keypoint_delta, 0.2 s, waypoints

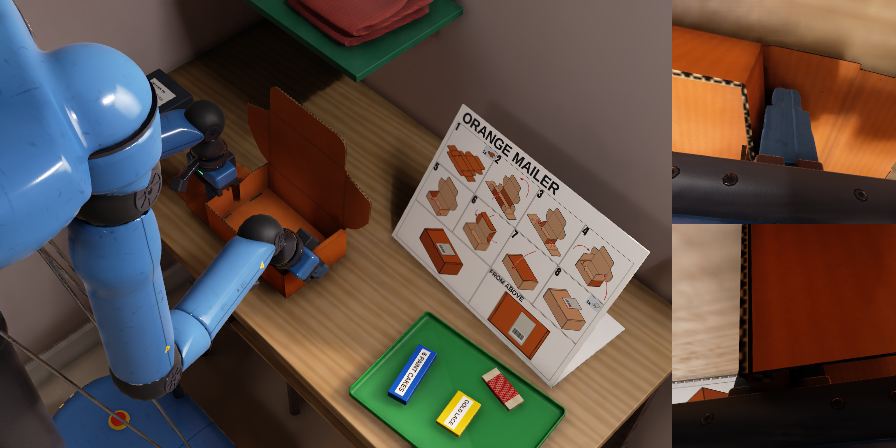R -39 1356 986, 38 85 35, -68 0 73, 13. L -235 1358 1146, 0 100 0, -69 0 73, 0. Base. Camera 1381, 0 78 63, 100 0 0

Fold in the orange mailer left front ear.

R500503498498497507503498500 L527500483497499504503499497 B500500500
